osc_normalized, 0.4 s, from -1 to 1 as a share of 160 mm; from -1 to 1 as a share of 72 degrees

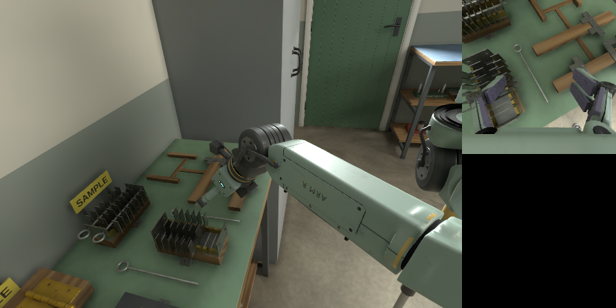R 713 62 945, 54 -30 -79, -48 -88 0, 112. Base. Camera 517 494 1356, 28 -80 -54, -96 -28 -9

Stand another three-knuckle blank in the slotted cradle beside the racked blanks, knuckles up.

[-0.067, -0.494, -0.037, 0.183, 0.226, -0.285, -0.87, 0.000, 0.000, 0.000]
